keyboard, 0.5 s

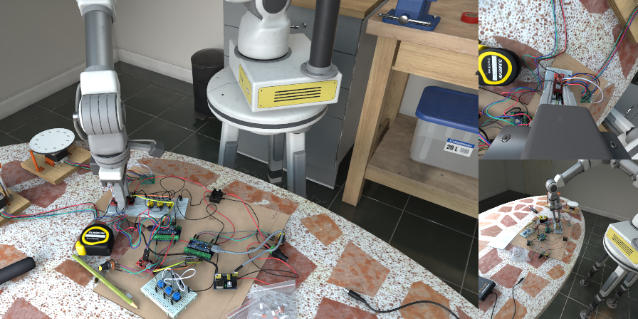R -236 597 629, -6 98 21, -4 -21 98, 19. Camera 625, 0 62 79, 100 -1 0

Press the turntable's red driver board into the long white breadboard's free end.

> a2 f1 s1 q4 l3 x19
